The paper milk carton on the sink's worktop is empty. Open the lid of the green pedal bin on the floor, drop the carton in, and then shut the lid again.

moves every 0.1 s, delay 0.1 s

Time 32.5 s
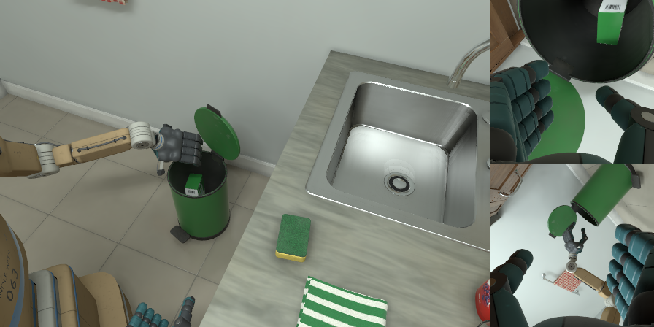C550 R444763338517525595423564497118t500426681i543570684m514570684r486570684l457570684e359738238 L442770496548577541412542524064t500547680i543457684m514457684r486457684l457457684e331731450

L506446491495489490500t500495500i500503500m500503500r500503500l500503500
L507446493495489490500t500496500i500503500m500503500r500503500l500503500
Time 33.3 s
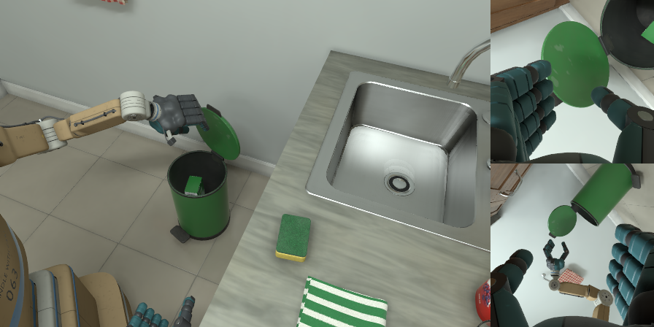C550 R444763338517525595423564497118t500426681i543570684m514570684r486570684l457570684e359738238 L454730497554570547428567483054t500541680i543462683m514462683r486462683l457462683e341717464

L530483527493487490500t500501500i500499500m500499500r500499500l500499500
L529503527493489492500i500499500m500499500r500499500l500499500
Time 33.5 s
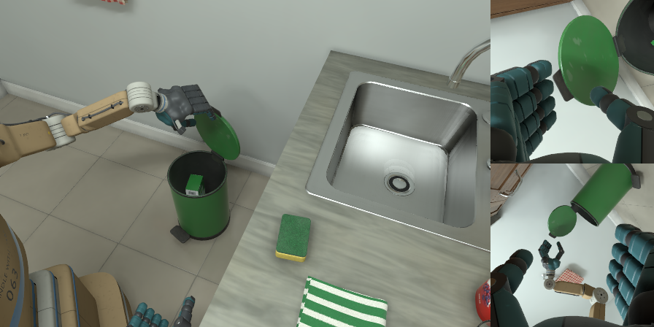C550 R444763338517525595423564497118t500426681i543570684m514570684r486570684l457570684e359738238 L459728502554569548433570475055t500541680i543461683m514461683r486461683l457461683e348715464

L525521524494491494500t500501500
L519531518496493495500
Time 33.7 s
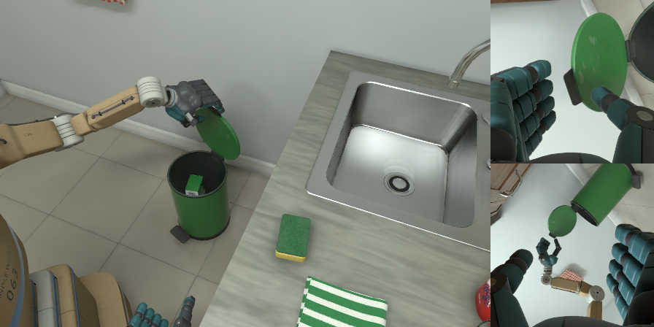C550 R444763338517525595423564497118t500426681i543570684m514570684r486570684l457570684e359738238 L465733508553570548438571466056t500542680i543461683m514461683r486461683l457461683e354716462

L514531512499495496500
L509526508500497497500
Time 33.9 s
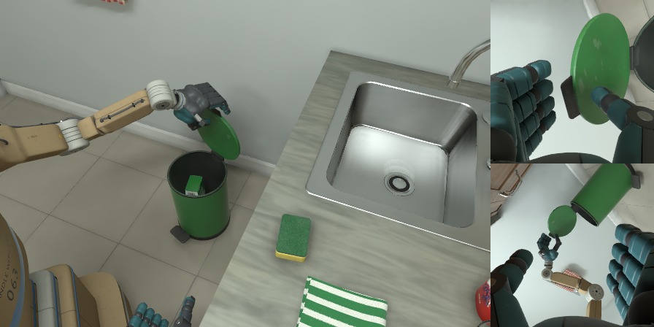C550 R444763338517525595423564497118t500426681i543570684m514570684r486570684l457570684e359738238 L468740511553569549441572462056t500542680i543461683m514461683r486461683l457461683e357719459

L506519504500498498500
L496510494501500498500
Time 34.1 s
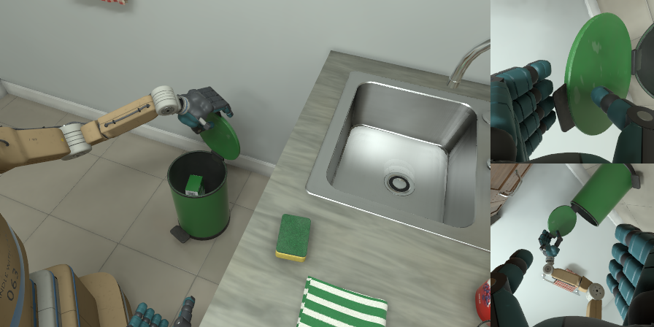C550 R444763338517525595423564497118t500426681i543570684m514570684r486570684l457570684e359738238 L470744512553569549443572461056t500542680i543461683m514461683r486461683l457461683e358720457

L484504483503501498500
L474504473504502498500
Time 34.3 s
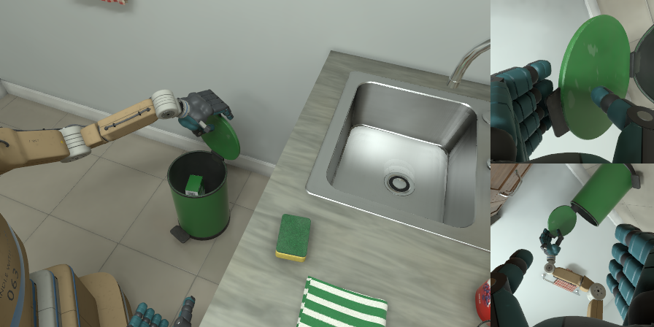C550 R444763338517525595423564497118t500426681i543570684m514570684r486570684l457570684e359738238 L467745509555567550444574462056t500542680i543461683m514461683r486461683l457461683e354723456

L470508468504503497500
L468512466504504497500
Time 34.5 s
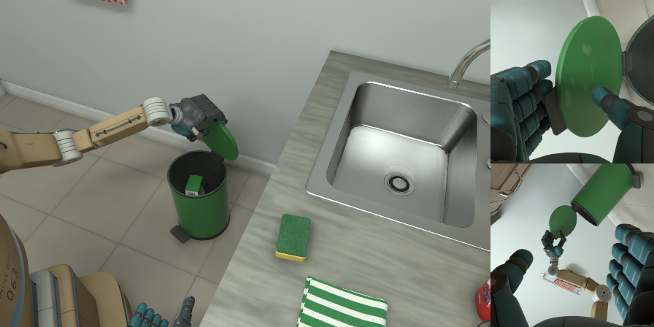C550 R444763338517525595423564497118t500426681i543570684m514570684r486570684l457570684e359738238 L459747500558563551445577467056t500542680i543461683m514461683r486461683l457461683e345727454

L468516467503504497500
L470519468503503497500
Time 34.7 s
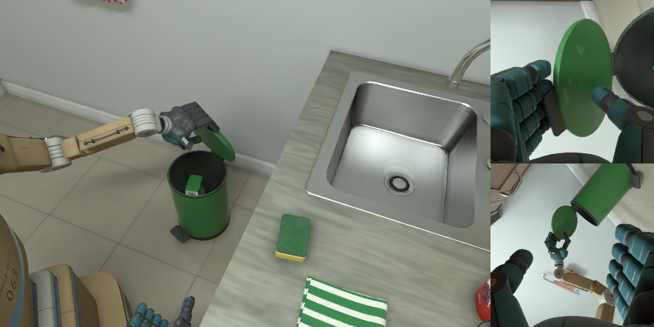C550 R444763338517525595423564497118t500426681i543570684m514570684r486570684l457570684e359738238 L452751494561561551446579470056t500542680i543461683m514461683r486461683l457461683e336731451

L471523469503503496500
L472527470504504496500m500500501
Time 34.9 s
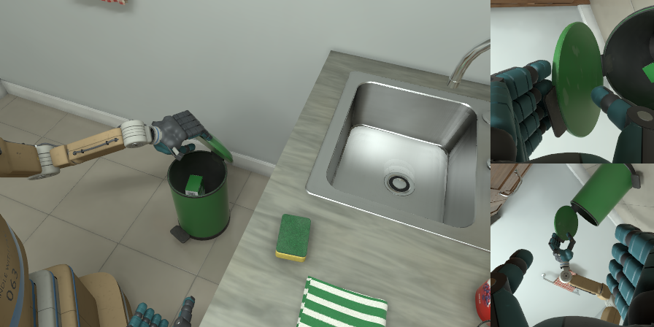C550 R444763338517525595423564497118t500426681i543570684m514570684r486570684l457570684e359738238 L446756487564558551448581473056t500542680i543461683m514461683r486461683l457461683e327735444

L473529471504504497500
L475531472504504497500
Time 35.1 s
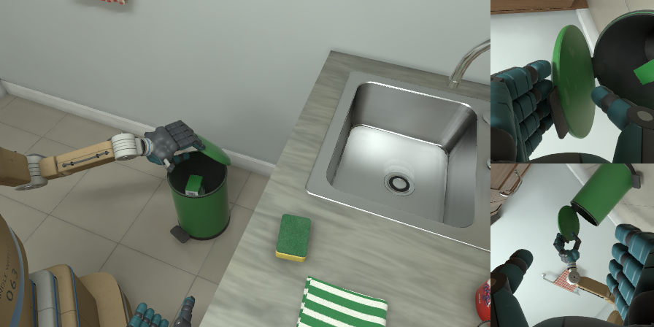C550 R444763338517525595423564497118t500426681i543570684m514570684r486570684l457570684e359738238 L441762481567554551450583477056t500542680i543461683m514461683r486461683l457461683e319739436

L477533474504504496500
L478537476504504496500
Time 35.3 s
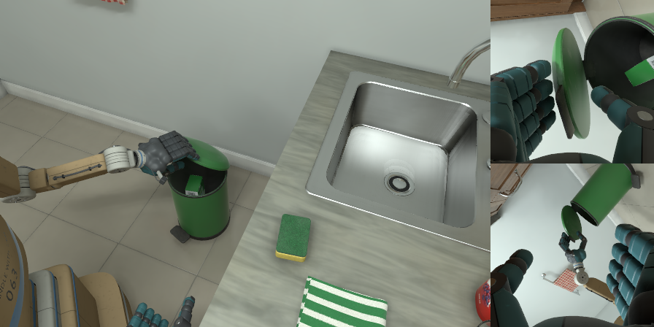C550 R444763338517525595423564497118t500426681i543570684m514570684r486570684l457570684e359738238 L436770476570551551452585481056t500542680i543461683m514461683r486461683l457461683e312743426

L480538478504504496500
L482539479504505496500
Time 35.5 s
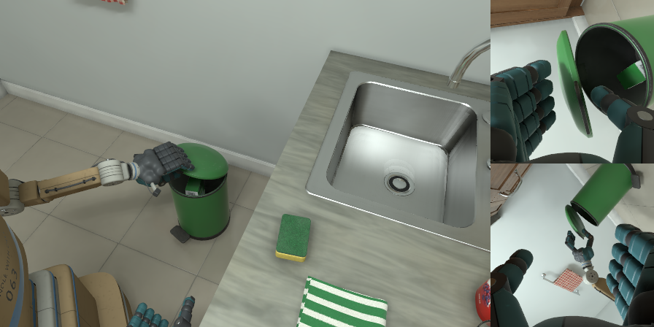C550 R444763338517525595423564497118t500426681i543570684m514570684r486570684l457570684e359738238 L433776473572548550453587484056t500542680i543461683m514461683r486461683l457461683e307744416

L484539481504505496500
L487536486504504497500
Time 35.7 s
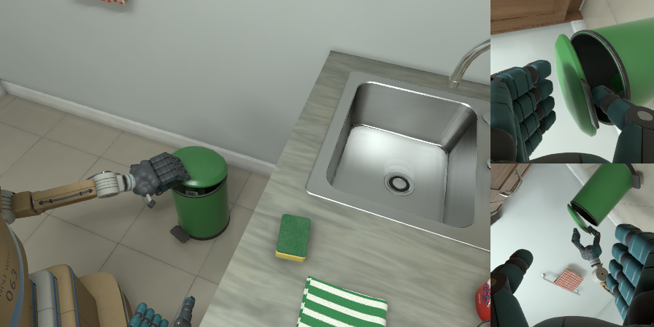C550 R444763337517525595423564497118t500426681i543570684m514570684r486570684l457570684e359738238 L429785468575544549455589489056t500542680i543461683m514461683r486461683l457461683e303745408

L492532491504504498500
L496527495503505499500
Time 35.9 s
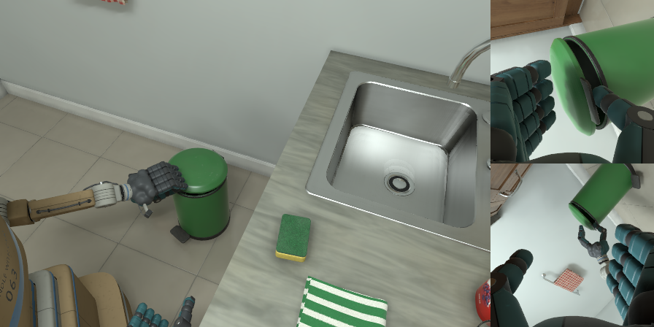C550 R444763337517525595423564497118t500426681i543570684m514570684r486570684l457570684e359738238 L427794466578541548457590494056t500542680i543461683m514461683r486461683l457461683e303746404

L498522497502504499500
L499512499501502500500
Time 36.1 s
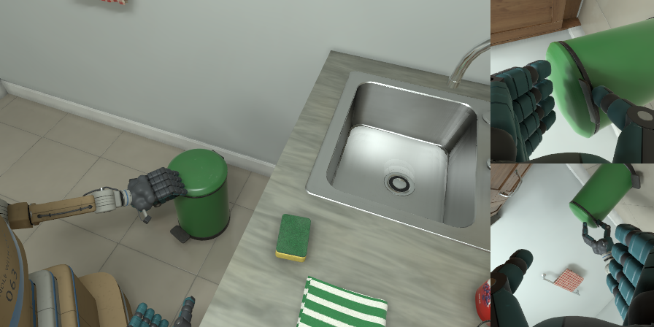C550 R444763338517525595423564497118t500426681i543570684m514570684r486570684l457570684e360738238 L427798466579539547457590497056t500542680i543461683m514461683r486461683l457461683e303746404

hold
hold
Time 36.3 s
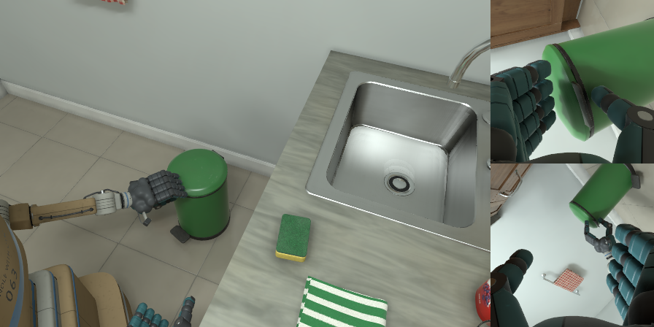C550 R444763337517525595423564497118t500426681i543570684m514570684r486570684l457570684e359738238 L427799466579540547457590497056t500542680i543461683m514461683r486461683l457461683e304746404

hold
L491496493t500506500i500494500m500494500r500494500l500494500
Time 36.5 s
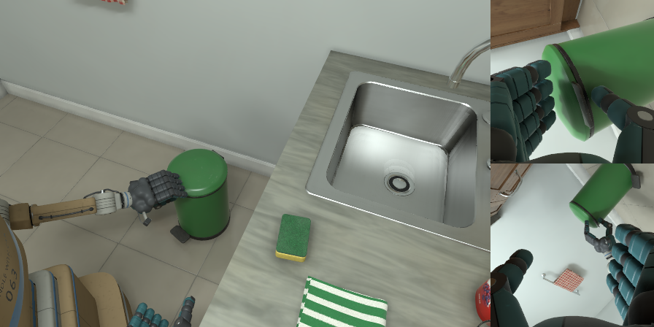C550 R444763338517525595423564497118t500426681i543570684m514570684r486570684l457570684e359738238 L427798465579540546457590497056t500542680i543460683m514460683r486460683l457460683e304746404

L482493485t500511500i500489500m500489500r500489500l500489500
L473490478t500516500i500484500m500484500r500484500l500484500
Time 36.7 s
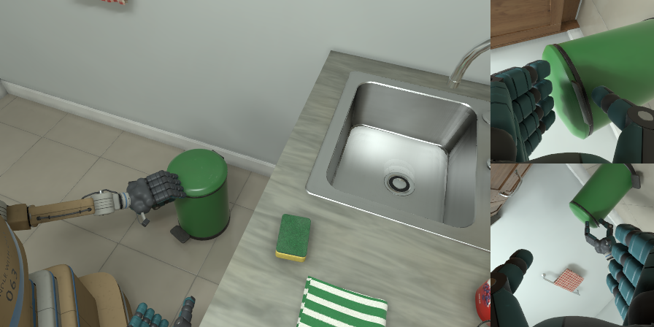C550 R444763338517525595423564497118t500426681i543570684m514570684r486570684l457570684e359739238 L423798463579540547456590496064t500546680i543456683m514456683r486456683l457456683e300745401

L470487475500499499500i500488500m500488500r500488500l500488500
L470488476500498499500
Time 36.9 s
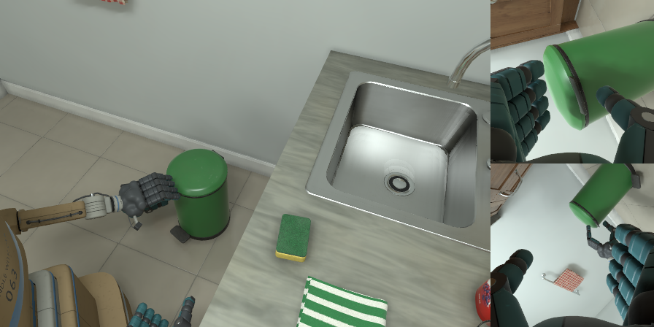C550 R444763337517525595423564497118t500426681i543570684m514570684r486570684l457570684e359739238 L417795457579540547457590496082t500554681i543446683m514446683r486446683l457446683e294743394

L474490479
L480492484
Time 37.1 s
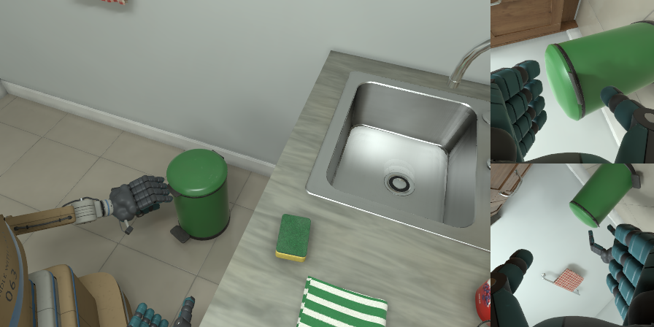C550 R444763337517525595423564497118t500426681i543570684m514570684r486570684l457570684e359739238 L411793453578540548457590496087t500557680i543444683m514444683r486444683l457444683e290740387

L486493489500499499500
L492496494
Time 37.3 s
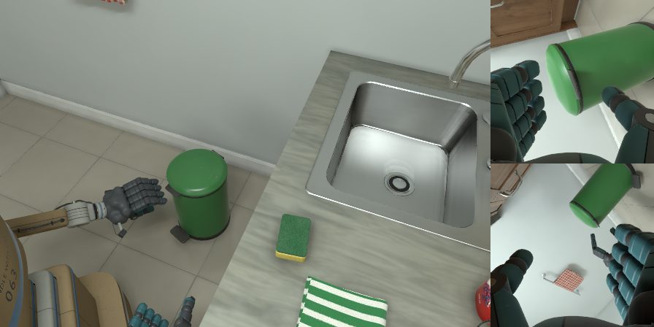C550 R444763337517525595423564497118t500426681i543570684m514570684r486570684l457570684e360739238 L408791450578539549458590495088t500558680i543444683m514444683r486444683l457444683e287739383

hold
L500499500
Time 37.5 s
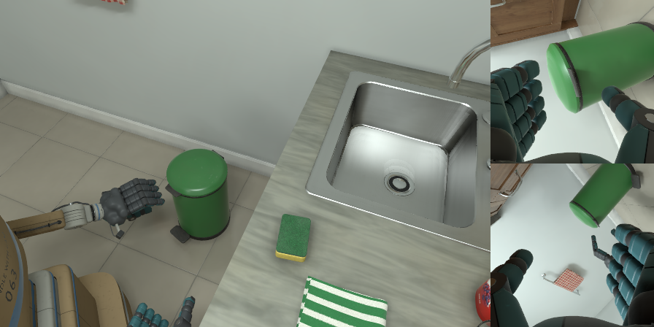C550 R444763337517525595423564497118t500426681i543570684m514570684r486570684l457570684e360739238 L407791450578539549458591495088t500558680i543444683m514444683r486444683l457444683e287738382

hold
hold
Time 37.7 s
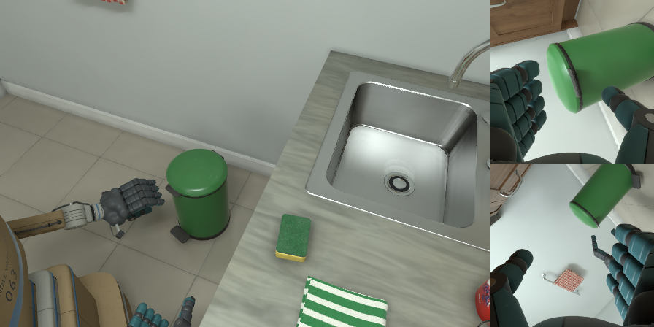C550 R444763337517525595423564497118t500426681i543570684m514570684r486570684l457570684e360739238 L408791450578539549458591495088t500558680i543444683m514444683r486444683l457444683e287738382

hold
hold
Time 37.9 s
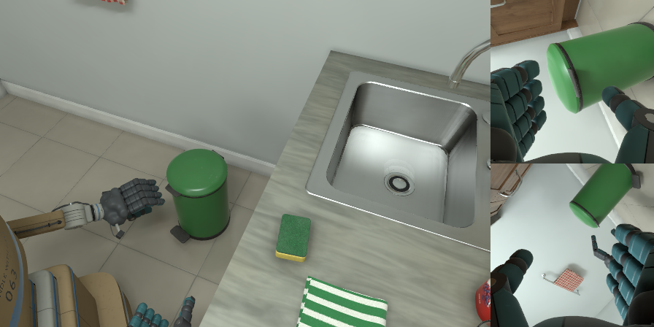C550 R444763337517525595423564497118t500426681i543570684m514570684r486570684l457570684e360739238 L408791450578539549458591495088t500558680i543444683m514444683r486444683l457444683e287738382

hold
hold
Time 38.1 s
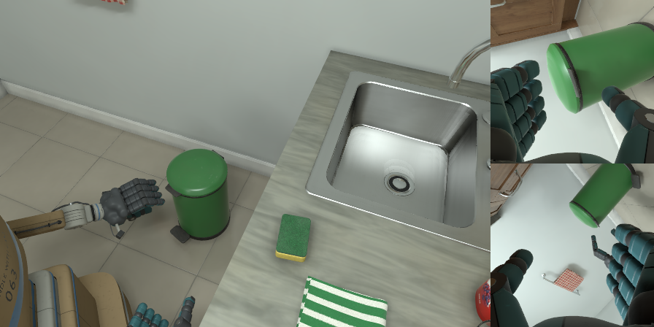C550 R444763337517525595423564497118t500426681i543570684m514570684r486570684l457570684e360739238 L408791450578539549458591495088t500558680i543444683m514444683r486444683l457444683e287738382

hold
hold
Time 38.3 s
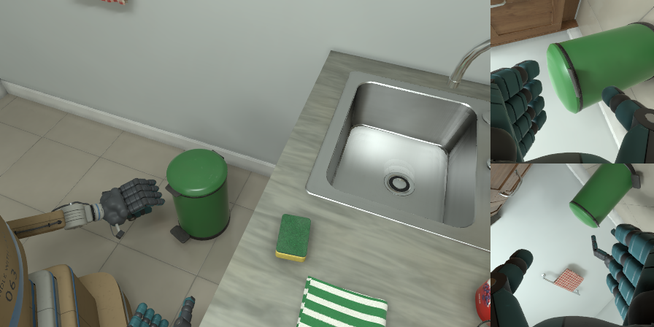C550 R444763337517525595423564497118t500426681i543570684m514570684r486570684l457570684e360739238 L408791450578539549458591495088t500558680i543444683m514444683r486444683l457444683e287738382

done
